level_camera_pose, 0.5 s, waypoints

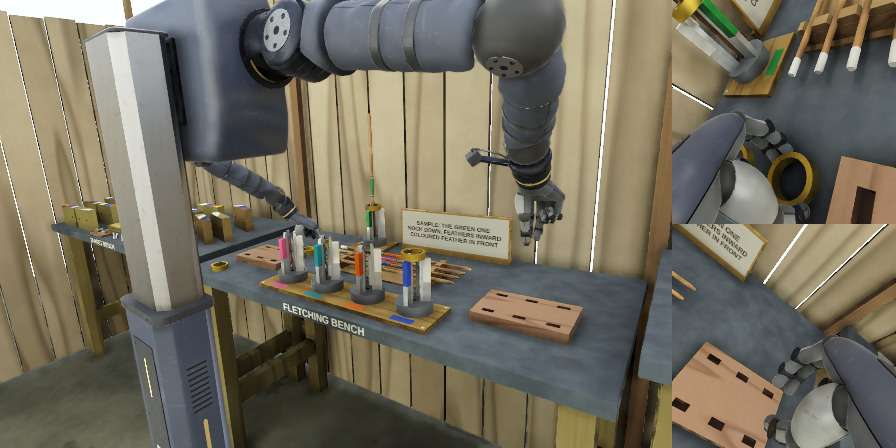R 381 257 834, 0 100 0, 63 0 77, 28, tips 15 26 124, 23 68 125, 7 69 126, -10 40 66, -22 39 59. L -124 444 1455, 0 100 0, -100 0 -10, 49, tips 15 -14 124, 24 -78 125, 6 -78 126, -10 -41 58, -21 -41 53. Base. Camera 1221, -2 24 97, 100 6 0
R595564458500600500563500577028t500500500i500500500m500500500r500500500l500500500 L469611614500600500400500490049t500500500i500500500m500500500r500500500l500500500 B500500500

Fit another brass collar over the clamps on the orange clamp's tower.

L473601606500600500401500487034t501488499i500505500m500507499r499498498l500499498
